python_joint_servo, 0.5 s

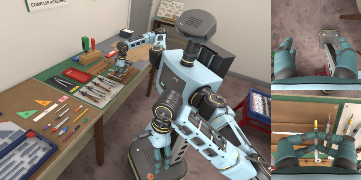R joints 78 131 -92 136 88 -76 -38, 213 -464 35, 1 0 -100, 73 68 1, 0, tips 19 -7 108, 19 7 108, -19 8 108, -19 -8 108. L joints 91 72 -62 121 106 -114 142, 369 289 225, 0 0 -100, 0 -100 0, 112, tips 19 66 131, 19 -66 131, -19 -66 131, -19 66 131. Torso joints 616. Base. Camera 597 520 731, -37 -69 -62, -91 39 11
right.servo_j([1.354, 2.289, -1.605, 2.371, 1.532, -1.325, -0.669])
right.gripper.move(0.000)
right.move_thumb(0.019, -0.007, 0.108)
right.move_index(0.019, 0.007, 0.108)
right.move_middle(-0.019, 0.008, 0.108)
right.move_ring(-0.019, -0.008, 0.108)
left.servo_j([1.588, 1.258, -1.077, 2.107, 1.850, -1.996, 2.479])
left.gripper.move(0.112)
left.move_thumb(0.019, 0.066, 0.131)
left.move_index(0.019, -0.066, 0.131)
left.move_middle(-0.019, -0.066, 0.131)
left.move_ring(-0.019, 0.066, 0.131)
torso.move(0.616)
base.move(0.000, 0.000, 0.000)

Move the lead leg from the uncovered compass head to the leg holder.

right.servo_j([1.091, 2.566, -1.634, 2.184, 1.742, -1.076, -1.151])
right.move_thumb(0.019, -0.005, 0.107)
right.move_index(0.019, 0.004, 0.105)
right.move_middle(-0.019, 0.003, 0.105)
right.move_ring(-0.019, -0.003, 0.105)
left.servo_j([1.586, 1.258, -1.079, 2.105, 1.846, -1.994, 2.477])
